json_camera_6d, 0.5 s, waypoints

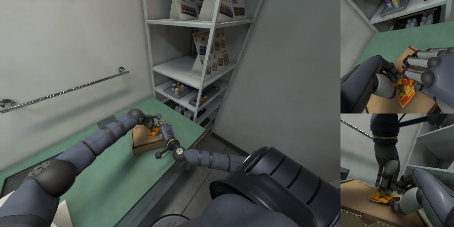R -81 99 699, -53 3 85, -12 -99 -4, 21, tips 14 27 124, 20 63 125, 5 63 125, -13 63 122, -27 65 110. L -115 96 719, 12 77 62, -4 63 -77, 12, tips 15 -33 124, 21 -59 125, 4 -60 124, -13 -61 122, -28 -63 110. Base. Head -34 42. Camera 1442, 0 -75 -67
{"right": {"position": [-0.081, 0.099, 0.699], "rotation": [-0.842, 0.123, -0.525, -0.118, -0.992, -0.043], "gripper": 0.021, "thumb": [0.014, 0.027, 0.124], "index": [0.020, 0.063, 0.125], "middle": [0.005, 0.063, 0.125], "ring": [-0.013, 0.063, 0.122], "little": [-0.027, 0.065, 0.110]}, "left": {"position": [-0.115, 0.096, 0.719], "rotation": [0.991, -0.067, -0.112, -0.045, 0.633, -0.773], "gripper": 0.012, "thumb": [0.015, -0.033, 0.124], "index": [0.021, -0.059, 0.125], "middle": [0.004, -0.060, 0.124], "ring": [-0.013, -0.061, 0.122], "little": [-0.028, -0.063, 0.110]}, "base": [0.000, 0.000, 0.000], "head": [-0.600, 0.730]}

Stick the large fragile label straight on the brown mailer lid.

{"right": {"position": [-0.081, 0.098, 0.698], "rotation": [-0.842, 0.122, -0.526, -0.118, -0.992, -0.042], "gripper": 0.018, "thumb": [0.015, 0.031, 0.124], "index": [0.020, 0.063, 0.125], "middle": [0.005, 0.063, 0.125], "ring": [-0.013, 0.062, 0.122], "little": [-0.027, 0.065, 0.110]}, "left": {"position": [-0.117, 0.100, 0.698], "rotation": [0.986, -0.166, 0.004, 0.108, 0.625, -0.773], "gripper": 0.013, "thumb": [0.016, -0.034, 0.124], "index": [0.021, -0.061, 0.126], "middle": [0.004, -0.061, 0.126], "ring": [-0.013, -0.061, 0.122], "little": [-0.028, -0.063, 0.110]}, "base": [0.000, 0.000, 0.000], "head": [-0.599, 0.730]}
